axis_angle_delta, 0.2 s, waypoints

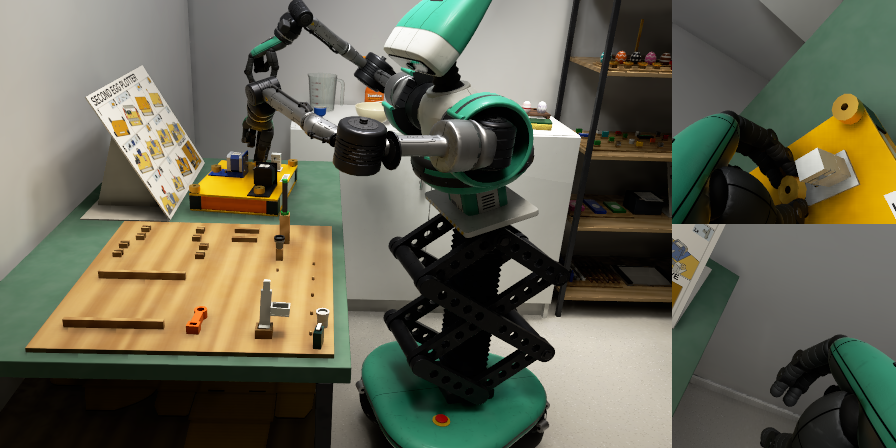R 481 -418 1054, 0 0 -100, 92 -39 0, 26, tips 15 26 124, 24 68 125, 7 67 125, -10 40 66, -22 39 59. L 525 -129 913, 18 -3 -98, 19 98 1, 17, tips 17 -29 124, 24 -62 125, 6 -60 124, -10 -41 58, -21 -40 53. Base. Camera 691 1401 1378, -22 -90 -38, -97 22 3

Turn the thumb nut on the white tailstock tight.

right position: 0.0 -0.1 -0.1; rotation: 0.96 0.28 -0.05 0.1; thumb: 0.0 0.0 0.0; ring: 0.0 0.0 0.0; little: 0.0 0.0 0.0
left position: 0.0 -0.2 0.1; rotation: -0.01 0.01 -1.00 27.3; gripper: 0.2; thumb: -0.2 -1.4 -0.4; index: -0.1 0.4 -0.2; middle: 0.0 0.4 -0.2; ring: 0.0 -0.1 -0.1; little: 0.0 -0.1 -0.1
base: 0.0 0.0 0.0
